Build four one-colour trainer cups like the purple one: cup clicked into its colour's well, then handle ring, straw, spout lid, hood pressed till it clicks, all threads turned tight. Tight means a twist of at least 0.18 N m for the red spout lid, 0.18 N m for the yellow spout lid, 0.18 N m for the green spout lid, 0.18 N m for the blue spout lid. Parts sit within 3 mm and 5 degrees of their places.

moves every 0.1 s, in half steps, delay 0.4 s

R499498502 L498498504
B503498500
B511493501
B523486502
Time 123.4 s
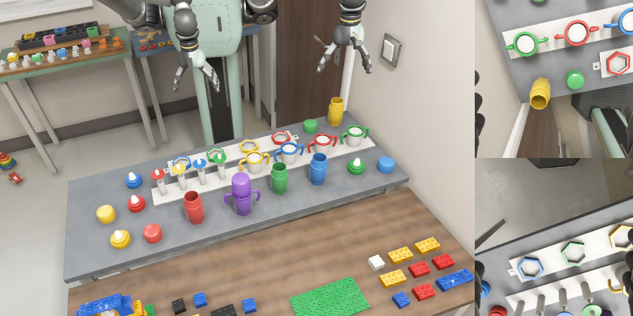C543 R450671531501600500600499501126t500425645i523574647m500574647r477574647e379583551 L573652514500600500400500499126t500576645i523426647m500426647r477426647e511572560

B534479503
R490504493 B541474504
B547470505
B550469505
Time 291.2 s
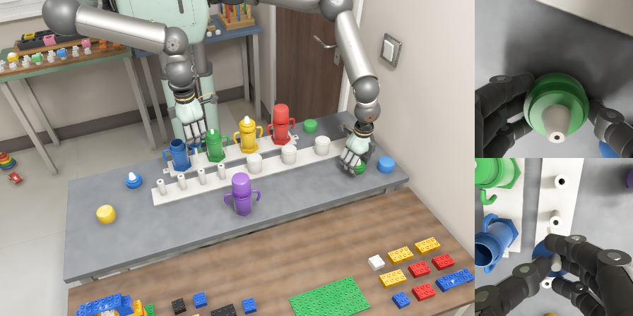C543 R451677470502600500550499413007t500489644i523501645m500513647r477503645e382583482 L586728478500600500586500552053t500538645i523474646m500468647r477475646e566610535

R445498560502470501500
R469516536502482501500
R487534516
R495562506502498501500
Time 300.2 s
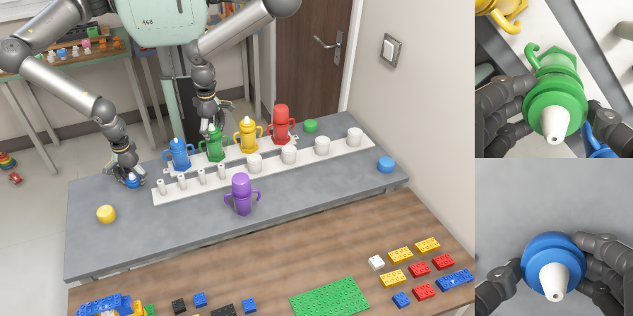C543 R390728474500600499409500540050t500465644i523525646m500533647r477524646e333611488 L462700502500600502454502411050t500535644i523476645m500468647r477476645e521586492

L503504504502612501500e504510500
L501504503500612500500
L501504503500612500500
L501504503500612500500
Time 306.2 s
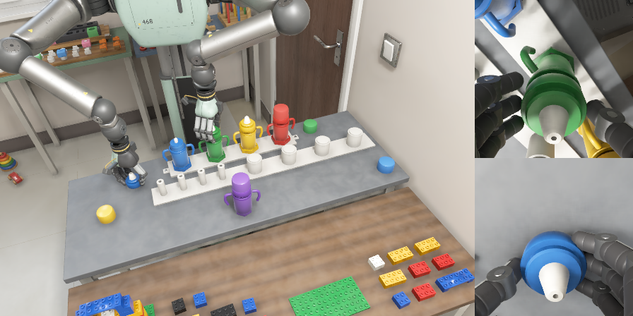C543 R390728474500600499409500540050t500465644i523525646m500533647r477524646e333611488 L462700501499600500541500591056t500538645i523466646m500464647r477466647e527599493

L498498499500614500500t500460482i500518495m500531492r500520494e496488498
Rt500545479i500474490 L498498499500616500500t500465486i500515496m500528493r500517495
L496498500500618500500t500468489i500513497m500526494r500515496e493482496
L496498503500618500500t500471491i500512498m500525495r500514497
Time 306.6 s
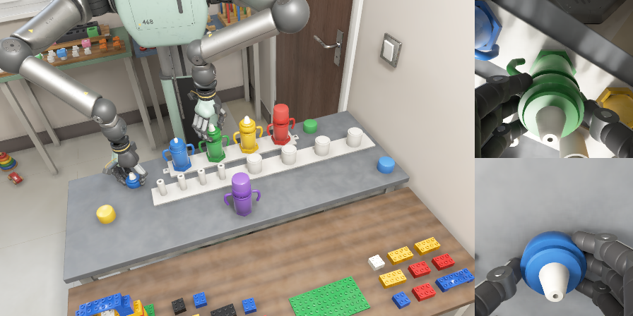C543 R390728474500600499409500540050t500465644i523525646m500533647r477524646e333611488 L462701502499600500579501561051t500532644i523473645m500463646r477471646e527598493

L496498503500616500500t500472491i500511498m500524495r500513497
L496498503499618502500t500473492i500510498m500523496r500512498e492484498
L496498503499618502500t500474492i500509498m500521496r500511498
L497498505500616500500t500475493i500508498r500510498
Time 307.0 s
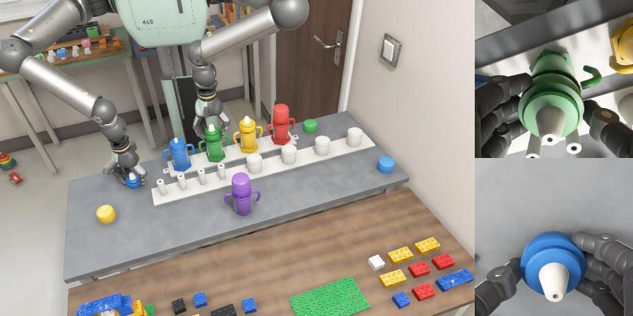C543 R390728474500600499409500540050t500465644i523525646m500533647r477524646e333611488 L462701501499600500598501478051t500533644i523473645m500464646r477471646e526595493

L497500505500618500500t500476493i500507498m500520496
L497500505500616500500t500477494i500507499r500509498e493486496
L499498506499616502500t500478495i500506499m500519497
L499500506499618502500r500508498e487484498
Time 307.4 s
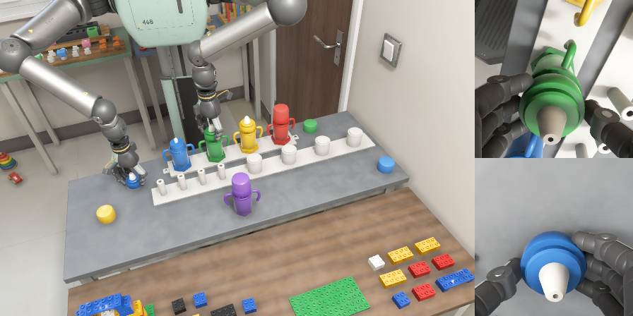C543 R390728474500600500409500540050t500465644i523525646m500533647r477524646e333611488 L462701501499600500545501411052t500533644i523473646m500464647r477472646e525592493

L500500504500616500500t500478494
L502500505500620500500m500518497
L502500505500618500500
L502500505500616500500t500479495i500505499r500507498e504508500
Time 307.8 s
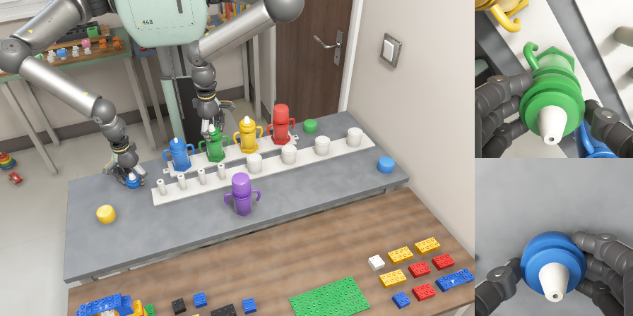C543 R390728474500600500409500540050t500465644i523525646m500533647r477524646e332611488 L462701501499600500460500408052t500534645i523473646m500464647r477472646e523589492

L502500505500618500500
L503500504500616500500
L503500504500616500500
L503500504499614502500e505506503
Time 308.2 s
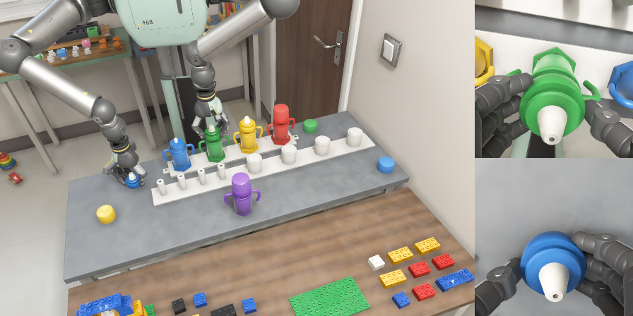C543 R390728474500600500409500540050t500465644i523525646m500533647r477524646e332611488 L461701501500600500404500473052t500534645i523473646m500464647r477472646e520586491

L504500502499614502500
L504500502500612500500
L502500501500592500500
L502500501500566500500
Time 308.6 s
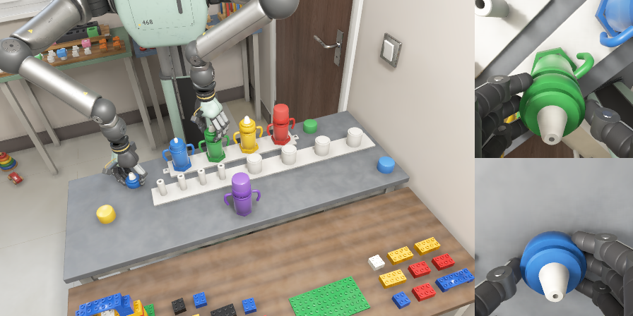C543 R390728474500600499409500540050t500465644i523525646m500533647r477524646e332611488 L461701502500600500418500558052t500534645i523473646m500464647r477472646e520586491

L502500501500534500500
L502498501500512500500
hold
hold
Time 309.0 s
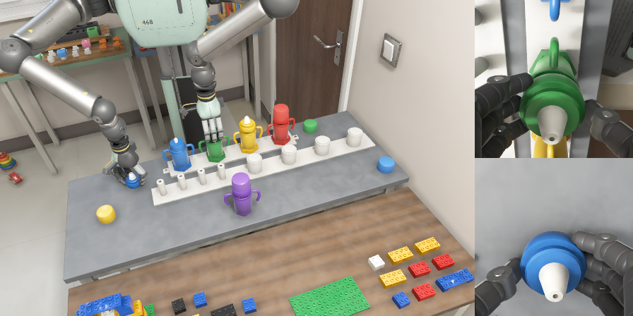C543 R390728474500600499409500540050t500465644i523525646m500533647r477524646e333611488 L461701502500600500480500598052t500534645i523473646m500464647r477472646e520586491

Lt500484496i500504499m500513498r500505499
Lt500495499i500501500m500505500r500502500
Lt500501500i500499500m500499500r500499500
Rt500545480m500462485 L502500501500494500500
L502500501500474500500i500499500m500499500r500499500
L502500501500448500500t500500499i500499500m500499500r500499500
L500500500500420500500t500502500i500497500m500497500r500497500
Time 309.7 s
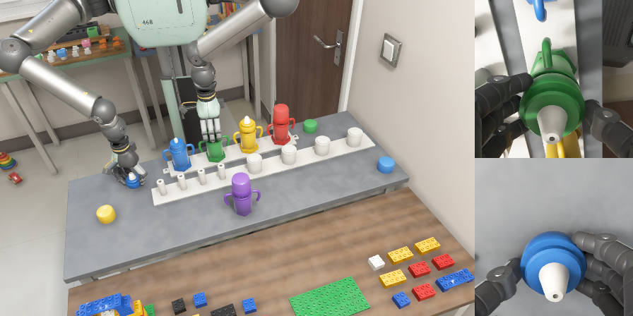C543 R390728474500600499409500540050t500465644i523525646m500533647r477524646e332611488 L461701502500600500490500600053t500535645i523473646m500464647r477472646e520586491

L500498500500400500500t500506500i500490500m500494500r500491500
L502498501500394500500t500510500i500486500m500491500r500487500
L501498503500392500500t500509500m500494499e510514503
L501498503500390500500t500504500m500498499
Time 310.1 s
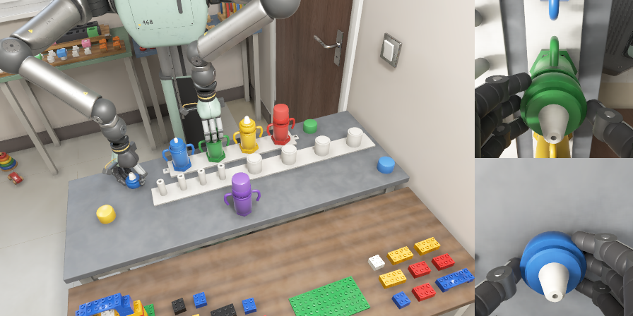C543 R390728474500600499409500540050t500465644i523524646m500533647r477524646e332611488 L462701502500600500470500596056t500537645i523471646m500463647r477471646e521587492

L499498502500392500500
L499500502501390498500t500499500m500502500e503508499
L501500503501390498500
L499498502500392500500
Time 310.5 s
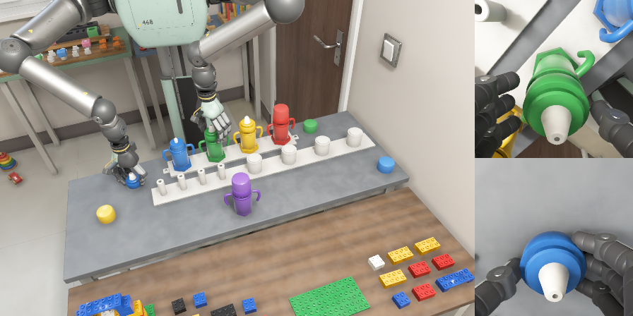C543 R390728474500600500409500540050t500465644i523524646m500533647r477524646e332611488 L462701501499600500411499546072t500545645i523459646m500455647r477460646e523590492

L499498502500394500500t500499500
L501500503500414500500
L501500503498440499500e498502499
L498498504500468500500
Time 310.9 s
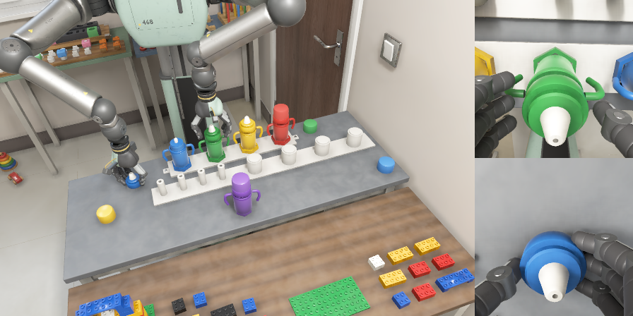C543 R390728474500600499409500540050t500465644i523524646m500533647r477524646e333611488 L462701501500600501406500465072t500546645i523457646m500456646r477457646e524593492

L499498502
hold
hold
hold
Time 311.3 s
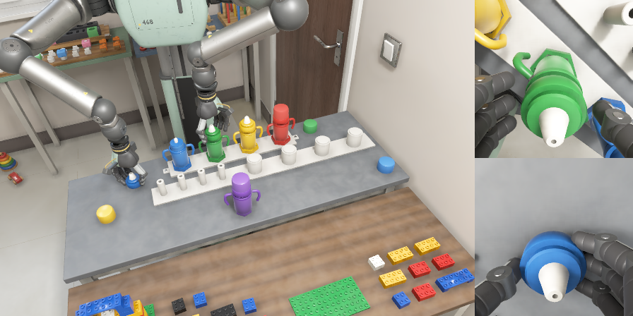C543 R390728474500600499409500540050t500465644i523524646m500533647r477524646e333611488 L462702501499600500447500415071t500545645i523457646m500457646r477457646e526595493

hold
L498498504t500496500i500504500m500504500r500504500
Lt500493500i500507500m500507500r500507500
Lt500490500i500511500m500510500r500510500
L499500502500504500500t500497500i500501500m500501500r500501500
L499500502500524500500t500487498i500506499m500506499r500506499
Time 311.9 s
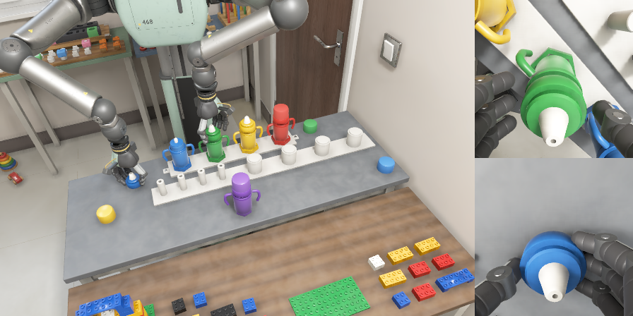C543 R390728474500600499409500540050t500465644i523524646m500533647r477524646e333611488 L462701501499600500450500413071t500545645i523457646m500457646r477457646e526595493

L499498502500550500500t500471491i500514497m500515497r500515497
L499498502498578499500t500455480i500525494m500526494r500526494
L503498504499598497500t500455478i500523494m500529492r500523494
L503498504501604498500t500456478i500520495m500533491r500522494e493484496
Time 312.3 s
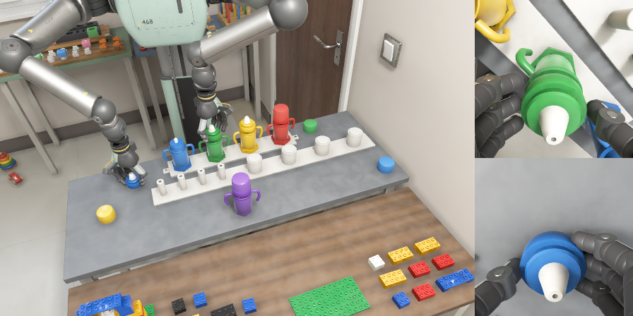C543 R390728474500600499409500540050t500465644i523524646m500533647r477524646e333611488 L462701501499600500449500414057t500538645i523465646m500464647r477465646e526595493

L503498504500608500500t500459482i500517496m500531492r500520495
L503498504500606500500t500463485i500515497m500529493r500518496
L504498502500608500500t500465487i500514497m500527494r500516496e492482498
L504498502500606500500t500467489i500513498m500526495r500515497
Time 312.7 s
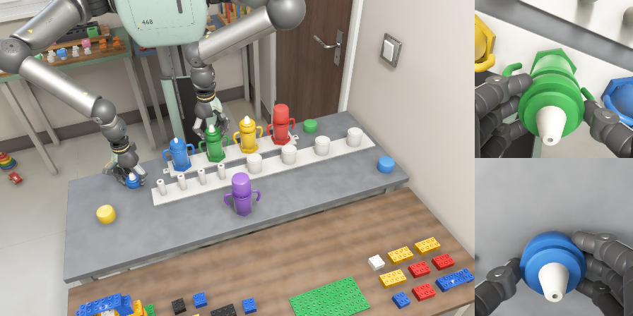C543 R390728474500600500409500540050t500465644i523524646m500533647r477524646e333611488 L461702501500600500412500452051t500533644i523473645m500464646r477472645e524594492

L504498502500606500500t500469489i500511498m500524495r500514497
L504498500500608500500t500470490r500513497
L504498500500602500500t500471491i500510498m500522495r500512497e496486500
L503498499500584500500t500472492i500510498r500510498
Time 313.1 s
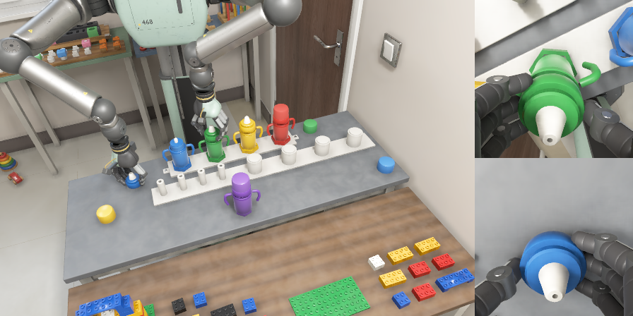C543 R390728474500600499409500540050t500465644i523524646m500533647r477524646e332611488 L461702501501600500405501531051t500533644i523473645m500464646r477472646e521591491

L499498497500562500500t500474492m500520496r500505499
L497498496500536500500t500476493i500511497m500519496r500502499
L495498497499516502500t500477494m500518497r500500499
Lt500479495i500511497m500516497r500498500
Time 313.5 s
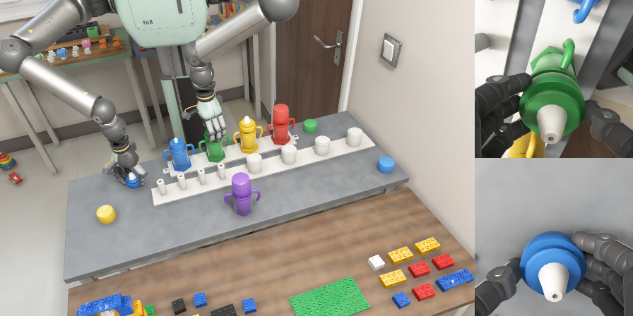C543 R390728474500600499409500540050t500465644i523524646m500533647r477524646e332611488 L462702502502600499455501589051t500533644i523471646m500465647r477475645e519588491

Lt500480495r500498501
Lt500484496i500508498m500512498
Lt500495499i500503500m500504500r500501500
R499498502 Lt500501500i500499500m500499500
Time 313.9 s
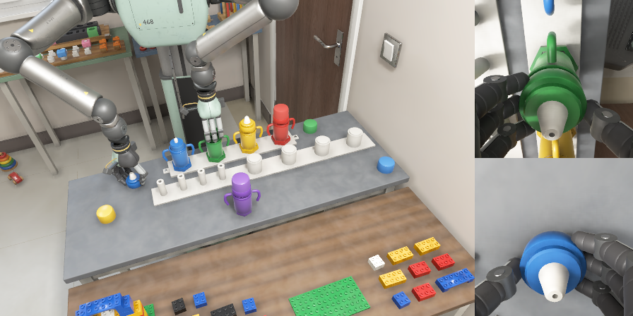C543 R390728474500600499409500540050t500465644i523524646m500533647r477524646e333611488 L463702502502600499481501598051t500534644i523470646m500465647r477477645e519587491

R499490502 Lr500501499
R499478502500498500500 Li500499500m500499500r500499499
R504452504500492500500 Lt500499500i500498500m500499500
R513428506500482500500 L496496500t500502500i500496500m500497500r500497500
R533408514500456500500 L496490500t500506500i500492500m500494500r500490501
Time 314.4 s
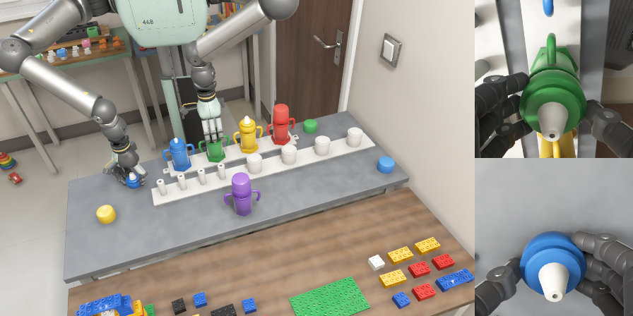C543 R390728474500600499409500540050t500465644i523524646m500533647r477524646e333611488 L462702502501600499482501598054t500536644i523470646m500464647r477476645e519587491

R551402523500432500500 L498478499t500510500i500489500m500491500r500481501
R568394529500412500500e554420482 L508454497500496500500t500515500i500488501m500489500r500476501
R577396534502400501500 L521434490500488500500i500488500m500488499r500483500
R579410535502396501500 L544420470500474500500t500507500i500491500m500493499r500492500e557438546
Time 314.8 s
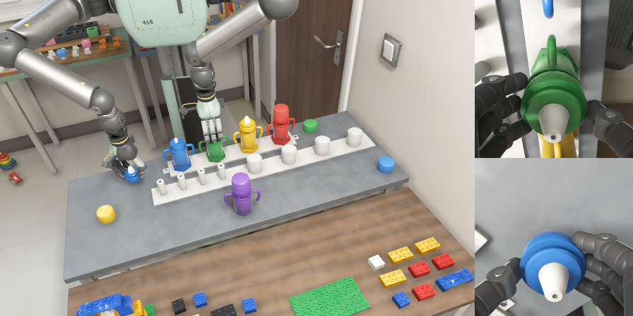C543 R391718475500600499406501534050t500465644i523524646m500533647r477524646e331605488 L462702502501600499483501599057t500537645i523468646m500463647r477474645e519587491

R579430535500396500500 L566420453500458500500m500497500e578442563
R577456534500398500500 L585438437500446500500m500501500
R577478534502398501500 L597460426500438500500
R571496529503406499500 L602480421500434500500
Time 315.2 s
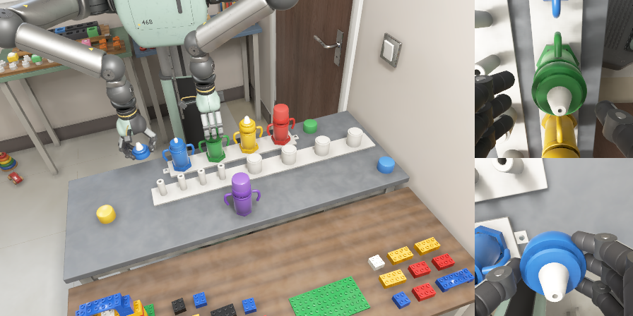C543 R405696480500600499404500471050t500465644i523524646m500533647r477524646e341588485 L463692500501600499479501598081t500550645i523455647m500451647r477452646e523580494

R557506524501422498500 L600494420500434500500
R534526517501448498500 L599498422500436500500
R516542513501472498500e534522495 L598498424498436499500e525512521
R505540507 L588498432498442499500e513508511
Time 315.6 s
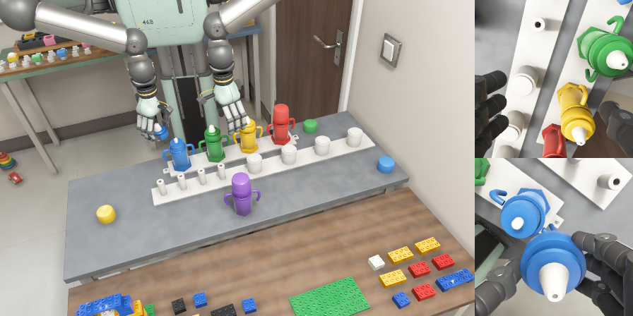C543 R422685488500600499453500412050t500465644i523524646m500533647r477524646e358579483 L481679487501600499443501582085t500552645i523450647m500449646r477450646e541572509

R498528504498498499500 L574500441498450499500
R497512501 L547506463499468497500
R497502501500500500500 L525510481499482497500
L507508495498492499500
